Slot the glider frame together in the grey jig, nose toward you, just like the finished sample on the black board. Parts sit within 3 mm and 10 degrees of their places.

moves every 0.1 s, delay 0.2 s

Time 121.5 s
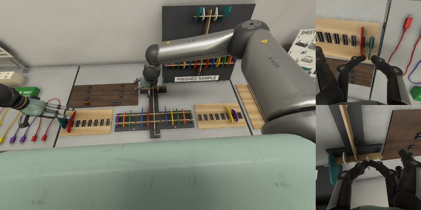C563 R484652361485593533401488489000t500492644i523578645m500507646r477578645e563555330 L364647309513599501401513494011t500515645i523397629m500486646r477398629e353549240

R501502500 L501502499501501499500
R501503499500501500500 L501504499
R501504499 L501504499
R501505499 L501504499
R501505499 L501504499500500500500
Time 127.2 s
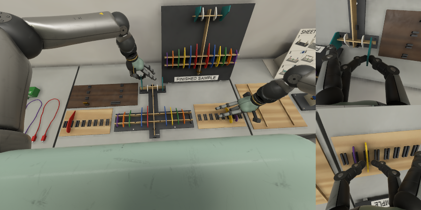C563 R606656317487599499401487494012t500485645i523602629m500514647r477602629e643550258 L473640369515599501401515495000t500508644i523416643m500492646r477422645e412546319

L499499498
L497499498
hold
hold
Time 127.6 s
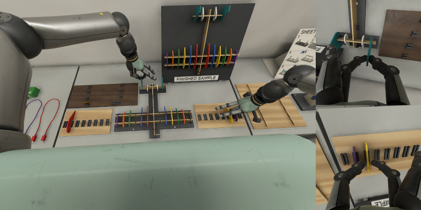C563 R606656317487599499401487494012t500485645i523602629m500514647r477602629e643550258 L473640369515599501401515495000t500508644i523416643m500492646r477422645e411546319

R499499499
hold
R499500499499500500500 L499501499
R498502499 L500503499
R497504499 L500505499499500500500
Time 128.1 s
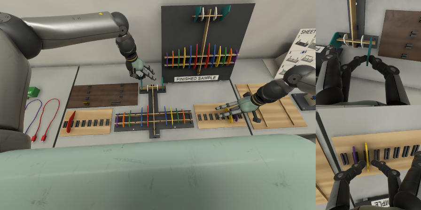C563 R606656317487599499401487494012t500485645i523602629m500514647r477602629e643550258 L473640369515599501401515495000t500508644i523416643m500492646r477422645e411546319

R498504499500500501500 L500505498
R499504499 L499505498
R499505499 L499504499
R499505499 L499504499
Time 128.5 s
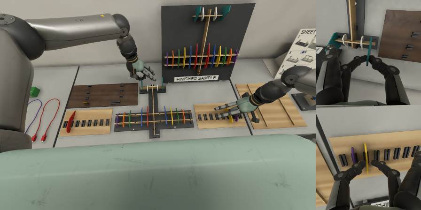C563 R605658317486599498401486494012t500485645i523602629m500514647r477602629e642550259 L473643368514599500401514495000t500508644i523416643m500492646r477422645e412547319

R500504499 L499505499
R500504500 L499505499
R499504499 L499505499
R499503499 L499505499
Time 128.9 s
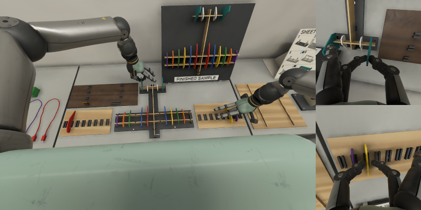C563 R605660317486599498401486494012t500485645i523602629m500514647r477602629e642551261 L473645368515599500401515495000t500508644i523416643m500492646r477422645e412549320

R499501499 L499505499
R499500499 L499504499
R499500499 L499503499
hold
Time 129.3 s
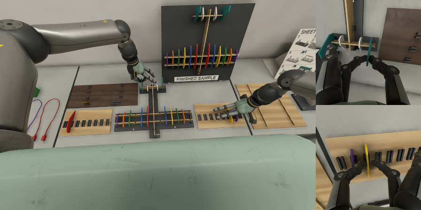C563 R605662317486599498401486494012t500485645i523602629m500514647r477602629e642551261 L473648368515599500401515495000t500508644i523416643m500492646r477422645e413550320

L499500498
hold
hold
hold
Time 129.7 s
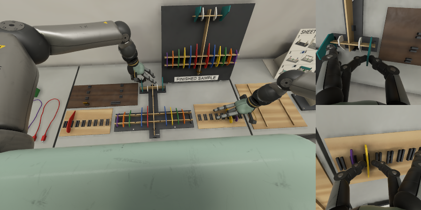C563 R605662317486599498401486494012t500485645i523602629m500514647r477602629e642551261 L473648369515599501401515495000t500508644i523416643m500492646r477422645e413550320

hold
R498499499
R497499499
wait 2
L499500499
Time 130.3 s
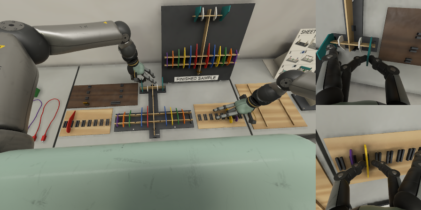C563 R605662317486599498401486494012t500485645i523602629m500514647r477602629e642551262 L473648369515599501401515495000t500508644i523416643m500492646r477422645e413550320

hold
L499499499
hold
hold
hold
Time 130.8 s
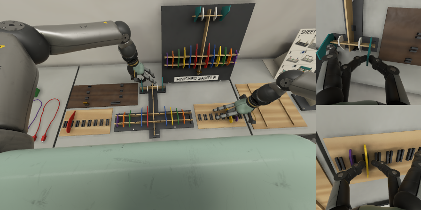C563 R605662317486599498401486494012t500485645i523602629m500514647r477602629e642551262 L473648369515599500401515495000t500508644i523416643m500492646r477422645e413550320

L499500500
hold
hold
hold
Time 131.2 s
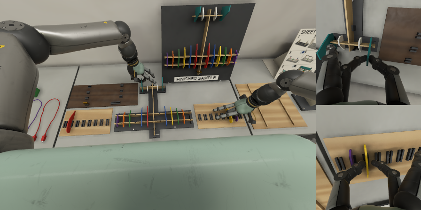C563 R605662317486599498401486494012t500485645i523602629m500514647r477602629e642551262 L473648369515599500401515495000t500508644i523416643m500492646r477422645e413550320

R501498499t500503500m500496500 Lt500490495i500497499m500516492
R502498499t500504500m500494500 Lt500501500i500499500m500501500
Lm500499500
R500499499t500504500m500494499 Li500502501
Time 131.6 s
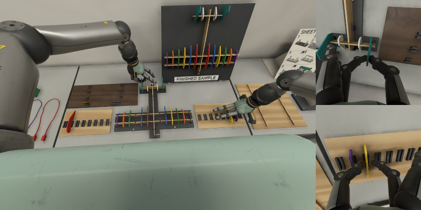C563 R605662317486599498401486494009t500486645i523602629m500513647r477602629e642551261 L473648369515599500401515495000t500508644i523415643m500492646r477422645e413550320

Rt500504500m500494499 Lt500501500i500501500
Rt500502500m500498500 Lt500502500i500499500m500500499r500498499
Rt500507497i500498502m500488495r500498502 Lt500505500i500496498m500497500r500495498
R499498499t500514493i500494505m500477487r500494505 L499498499t500505500i500496498m500496500r500496498
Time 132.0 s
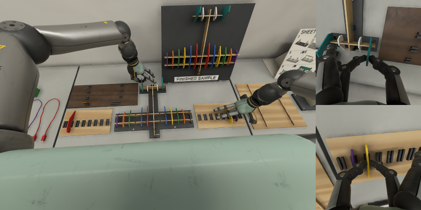C563 R606662317486599498401486494001t500489645i523602629m500508647r477602629e642551261 L473648369515599500401515495002t500510644i523417643m500490646r477422645e413550320

R498491499t500520488m500469479 L499489499i500496498m500497500r500495497e501492501
R495483499i500494505m500470481r500494505 L497480498i500492494m500499500r500488493e497486501
R481481498t500520489i500494505m500470481r500494505 L486481490i500491493r500484490
R467483497i500493505r500493505 L473488482i500493495m500499501r500485490
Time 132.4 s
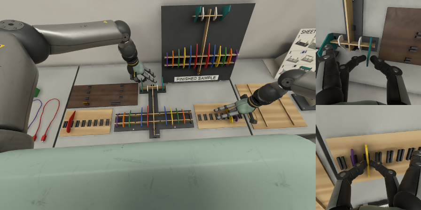C563 R605659317486599498401486494000t500491644i523597634m500506646r477597633e642550259 L473645369515599501401515495010t500514644i523412641m500487646r477417642e412547319

R455486497i500493505r500493505 L462495476500500500500i500488490r500490493
R450488497e493496530 L456498472
R448491496i500495503r500495503e491494535 L454501470i500493494r500497498
R449492496e487496538 L454502471t500501501i500493494r500498498
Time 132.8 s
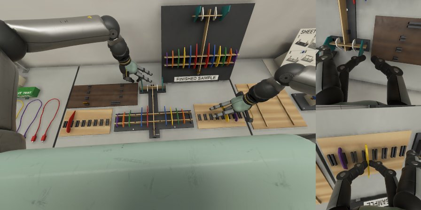C563 R590653316486599498401486494000t500491644i523590639m500506646r477590639e641550267 L460641361514599501401514495011t500515644i523404635m500486647r477399631e395545312

R448493496 L454503470i500493494
R448493496i500497502r500496502 L454503470i500496496
R448494496 L454505470e466499466
R448494496 L454505470
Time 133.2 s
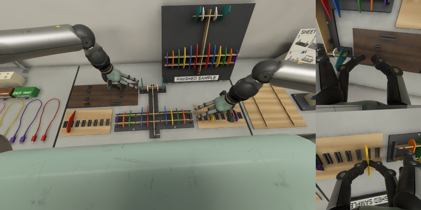C563 R568650315486599498401486494000t500491644i523586642m500506646r477586642e634548285 L440642348514599501401514495012t500516645i523398630m500486647r477398630e378545298

R448494496r500497502 L454505470
R449496496i500501499r500497501e461500545 L455506471
R448496496e456499544 L455506470
R449496497e453499540 L455506471
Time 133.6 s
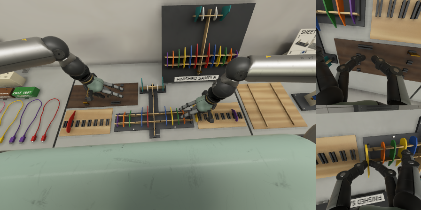C563 R545648314486599498401486494000t500491644i523584643m500506646r477582644e619548305 L420645336514599501401514495013t500516645i523398629m500486647r477397629e364545280

R449496497t500519490i500498501r500497501 L455507470
R449497497 L456507471
R450498496 L456507471500499501500
R449498496 L455508470
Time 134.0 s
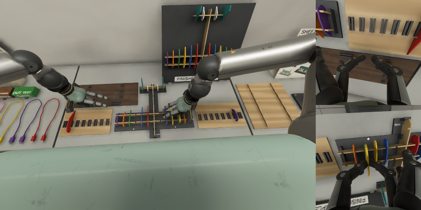C563 R523646313486599498401486494000t500491644i523584643m500506646r477579644e598548321 L401647323515599501401515495013t500516645i523398629m500486647r477397629e356547261

R449498496 L457509471
R450499496e446502513 L460509473
R450500497500500501500e448501509 L468508478
R451501497e450504505 L478507484
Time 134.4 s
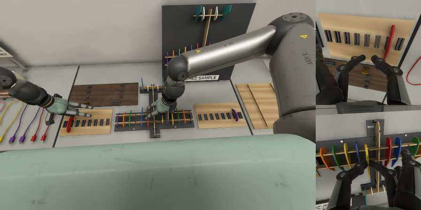C563 R500645312487599498401486494000t500491644i523582643m500506646r477578645e573550330 L381652311514599501401514494013t500516645i523398629m500486647r477397629e353549243

R452503497e451505502 L489503492
R454504496 L497500498
R464506497
R477508498
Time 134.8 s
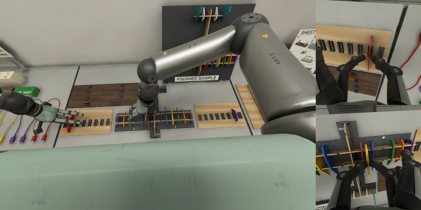C563 R478647311486599498401486494000t500491644i523582643m500506646r477578645e552552331 L373655305514599501401514494013t500516645i523398629m500486647r477397629e353550239

R490505499 L502498499
hold
hold
hold
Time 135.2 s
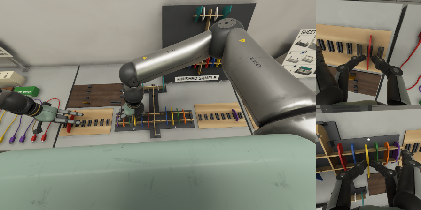C563 R469649310486599498401486494000t500491644i523582643m500506646r477578645e546554330 L373655305514599501401514494013t500516645i523398629m500486647r477397629e354550239

R501500499
hold
R502500499 L502499499
R503500499
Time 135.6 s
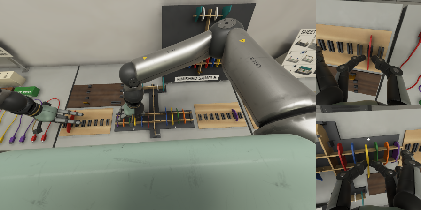C563 R469649310486599498401486494000t500491644i523582643m500506646r477578645e546554330 L373654305514599501401514494013t500516645i523398629m500486647r477397629e353550239

L502499500
hold
hold
hold
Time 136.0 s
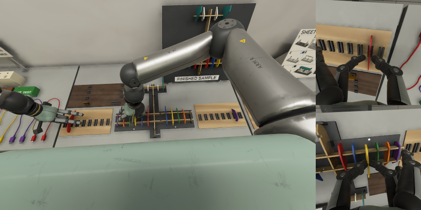C563 R469650310486599498401486494000t500491644i523582643m500506646r477578645e546554330 L373655306514599501401514494013t500516645i523398629m500486647r477397629e353550239

R501500499 L501499499
R501502499501501501500 L501502499
R500504499 L502504499
R500505499 L501504499
R501505499 L501504499
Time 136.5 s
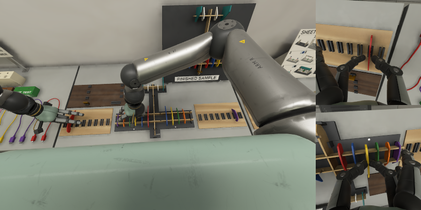C563 R469651310485599499401485495000t500491644i523582643m500506646r477578645e546555330 L373656305514599501401514494013t500516645i523398629m500486647r477397629e353550240

R501505499 L501505499
R501505499 L501505498
R501505499 L501505499
R501505499 L501504500
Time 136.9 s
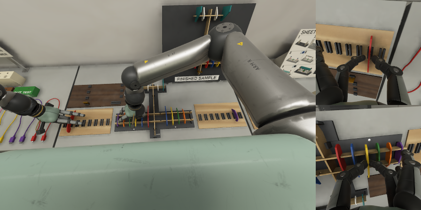C563 R469653310485599499401485495000t500491644i523582643m500506646r477578645e546557330 L373658305514599501401514494013t500516645i523398629m500486647r477397629e354550241

R501505499 L501503499
R501504499 L501502499
R501504499 L501501499
R501504499
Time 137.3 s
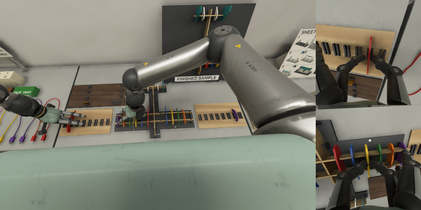C563 R469656310485599499401485495000t500491644i523582643m500506646r477578645e546559329 L373660305514599501401514494013t500516645i523398629m500486647r477397629e354551242

R501503499
hold
hold
Rt500511495i500499500m500482491 L500500500t500496500m500504500
R501500499t500501500i500499500m500498500 Lt500494500m500506500
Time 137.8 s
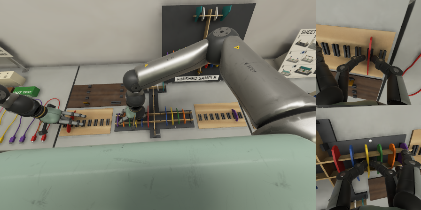C563 R469657310485599499401485495000t500491644i523582643m500506646r477578645e546559329 L373661305514599501401514494013t500516645i523398629m500486647r477397629e353551242

Rt500499500i500501500m500501500
Ri500501500 L500499499t500494500m500506500
Rt500499499m500500499 Lt500494500m500506500
Rm500500499 L501499499t500495498i500501501m500508497r500501501
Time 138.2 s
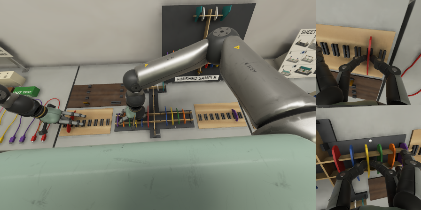C563 R469657310485599499401485495001t500490644i523583643m500508647r477578645e546559329 L373661306514599501401514494003t500511645i523398629m500491647r477397629e354551242

Rt500496500m500503500 Lt500488494i500504503m500520489r500505504
R501497499t500496500m500503499 L501497499t500481489i500506505m500530480r500506505
R501489499t500496500 L503489499t500480488i500506505m500531479r500506505
R504481500i500504498m500502500r500505498 L507481500t500479488i500506505m500532479r500506505
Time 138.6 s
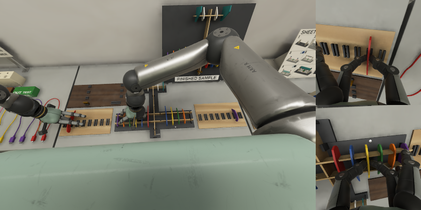C563 R469657310485599499401485495004t500488644i523583644m500510646r477578645e546559329 L373661305514599501401514494000t500509645i523400631m500493647r477400631e354551242

R517481500t500499501i500510493m500502501r500513493e514486503 L521479500i500506505r500506505
R532487501i500514491m500502501r500514492e529486504 L536482501500501500500i500507504r500507505
R545492502i500513491r500513492 L547486502i500507504r500507504
R553495503i500511492r500512492 L551489502500500500500i500507504r500504503
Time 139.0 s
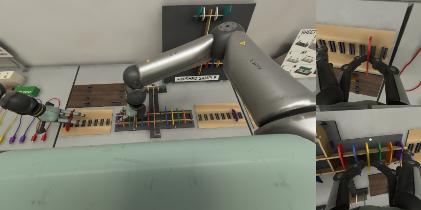C563 R474651310485599499401485495010t500485644i523588640m500512646r477585641e553554331 L379654306514599502401514494000t500508644i523407637m500493646r477407637e354550241

R556497503m500501500r500510493 L553490502i500507504r500505503
R556498502i500504497r500507494 L553492502
R555499501e553494488 L552493502i500506503r500502501e507494537
R555500502r500502498 L552494502i500506503r500501501e510493543
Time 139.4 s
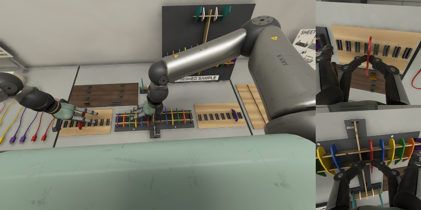C563 R496649312485599499401485495011t500485645i523601631m500513646r477600632e577553329 L401650307513599501401513495000t500508644i523416642m500493646r477413641e354550251

R555501502i500502498r500504496 L553494502r500502501e513495546
R556502502500500499500r500504496 L553495501r500501500e517497548
R556501502 L553495502r500498499
R555501502r500504496 L553496502r500501500
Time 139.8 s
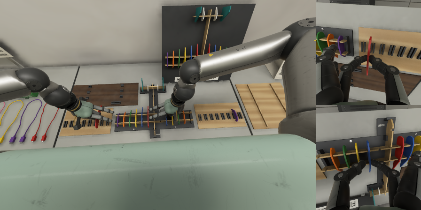C563 R520649313485599499401485495011t500485645i523601631m500514646r477600632e602550319 L424647308513599501401513495000t500508644i523421645m500493646r477416643e360547271

R555502502r500504496 L553497502
R554502502 L552497501r500500499
R555502502e537496454 L552497502r500502501e541500549
R555503502500499499500e533495455 L552498502r500504502e546498544
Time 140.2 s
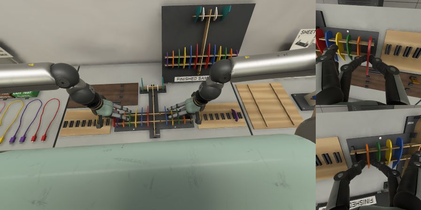C563 R544650314485599499401485495011t500485645i523601631m500514646r477599632e624550300 L447646309513599501401514495000t500508644i523422645m500493646r477418643e373548293

R554503502 L552498502
R554503502 L552499502
R555503502 L552501501
R554503502 L551501502
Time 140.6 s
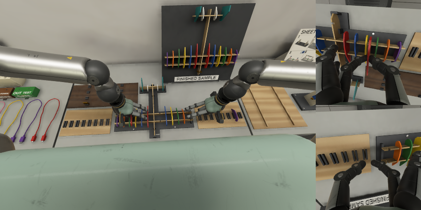C563 R568651315485599499401485494011t500485645i523601631m500514646r477599632e637549279 L470645310514599501401514495000t500508644i523422645m500493646r477420645e394548311

R554504502 L550502502500500500500e554505521
R554504502 L548504502e550503517
R553504503500500499500 L537506501
R550505503 L523507500
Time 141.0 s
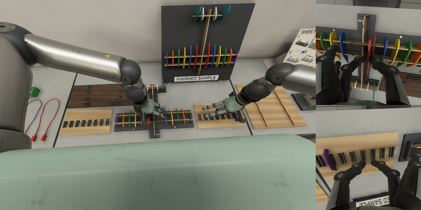C563 R592654316485599499401485494011t500485645i523601631m500514646r477599632e642550262 L492647312513599501401513495000t500508644i523422645m500493646r477421645e418551321

R540505502 L511504500
R527505500
R513502500
R503500500
